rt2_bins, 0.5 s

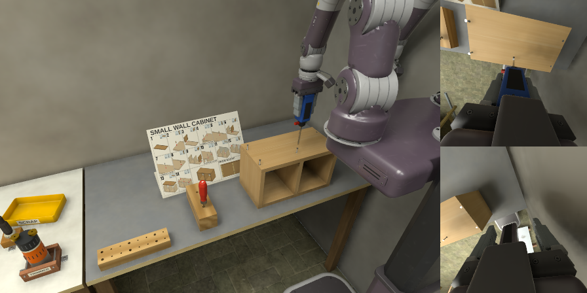R 381 -275 1178, -1 0 -100, -20 -98 0, 80. L 361 94 1195, -3 -1 -100, 0 -100 1, 46. Base. Camera -353 691 1659, 77 -29 -57, -37 -93 -2

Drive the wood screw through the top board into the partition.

0 128 128 128 128 128 128 37 128 127 112 128 128 128 156 128 128 128
